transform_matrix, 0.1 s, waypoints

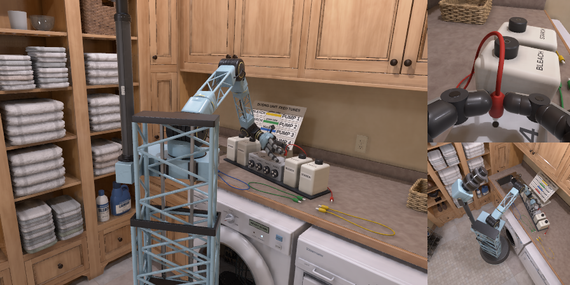R 632 -436 1131, -46 -82 -33, -87 49 2, 10, tips 0 -19 158, 30 94 176, 0 14 161, -30 94 177. Base. Camera -1172 -322 1669, 95 16 -27, 18 -98 2
matrix: -0.149 -0.873 -0.464 0.632 -0.301 0.487 -0.820 -0.436 0.942 0.018 -0.335 1.131; gripper: 0.010; thumb: 0.000 -0.019 0.158; index: 0.030 0.094 0.176; middle: 0.000 0.014 0.161; ring: -0.030 0.094 0.177
base: 0.000 0.000 0.000

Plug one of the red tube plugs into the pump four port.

matrix: -0.131 -0.873 -0.470 0.631 -0.287 0.487 -0.825 -0.438 0.949 0.027 -0.314 1.110; gripper: 0.000; thumb: 0.000 -0.012 0.154; middle: 0.000 0.001 0.153
base: 0.000 0.000 0.001
